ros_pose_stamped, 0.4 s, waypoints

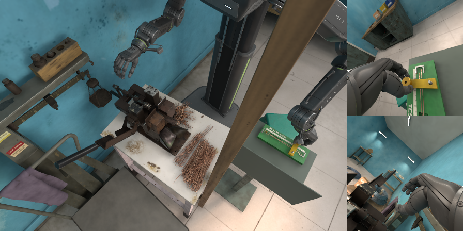R 537 -82 285, 64 18 -75, 72 20 67, 35, tips 12 15 105, 18 63 106, 3 63 105, -10 64 102, -23 65 92. L 152 562 80, 7 -8 -99, 65 -75 11, 18, tips 14 -24 104, 20 -54 105, 5 -56 105, -8 -34 49, -18 -33 44. Base. Camera 771 460 925, -33 -38 -87, -73 69 -2
right_pose: {position: {x: 0.5368, y: -0.0821, z: 0.2850}, orientation: {x: 0.567, y: 0.742, z: 0.283, w: 0.217}}
right_gripper: {position: 0.0353}
right_thumb: {thumb_x: 0.0123, thumb_y: 0.0153, thumb_z: 0.1047}
right_index: {index_x: 0.0178, index_y: 0.0633, index_z: 0.1056}
right_middle: {middle_x: 0.0030, middle_y: 0.0631, middle_z: 0.1053}
right_ring: {ring_x: -0.0105, ring_y: 0.0637, ring_z: 0.1024}
right_little: {little_x: -0.0232, little_y: 0.0652, little_z: 0.0916}
left_pose: {position: {x: 0.1525, y: 0.5621, z: 0.0797}, orientation: {x: 0.935, y: 0.349, z: 0.020, w: 0.049}}
left_gripper: {position: 0.0185}
left_thumb: {thumb_x: 0.0139, thumb_y: -0.0239, thumb_z: 0.1041}
left_index: {index_x: 0.0195, index_y: -0.0543, index_z: 0.1046}
left_middle: {middle_x: 0.0049, middle_y: -0.0556, middle_z: 0.1052}
left_ring: {ring_x: -0.0081, ring_y: -0.0335, ring_z: 0.0490}
left_little: {little_x: -0.0179, little_y: -0.0333, little_z: 0.0438}
base: {forward: 0.0000, left: 0.0000, turn_left: 0.000}

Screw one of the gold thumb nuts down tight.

right_pose: {position: {x: 0.5364, y: -0.0825, z: 0.2852}, orientation: {x: 0.567, y: 0.742, z: 0.284, w: 0.217}}
right_gripper: {position: 0.0356}
right_thumb: {thumb_x: 0.0122, thumb_y: 0.0146, thumb_z: 0.1043}
right_index: {index_x: 0.0178, index_y: 0.0640, index_z: 0.1055}
right_middle: {middle_x: 0.0026, middle_y: 0.0632, middle_z: 0.1050}
right_ring: {ring_x: -0.0105, ring_y: 0.0633, ring_z: 0.1021}
right_little: {little_x: -0.0233, little_y: 0.0649, little_z: 0.0917}
left_pose: {position: {x: 0.1522, y: 0.5620, z: 0.0798}, orientation: {x: 0.999, y: 0.006, z: 0.001, w: 0.053}}
left_gripper: {position: 0.0032}
left_thumb: {thumb_x: 0.0128, thumb_y: -0.0408, thumb_z: 0.0981}
left_index: {index_x: 0.0188, index_y: -0.0473, index_z: 0.1025}
left_middle: {middle_x: 0.0050, middle_y: -0.0456, middle_z: 0.1022}
left_ring: {ring_x: -0.0081, ring_y: -0.0353, ring_z: 0.0473}
left_little: {little_x: -0.0178, little_y: -0.0343, little_z: 0.0433}
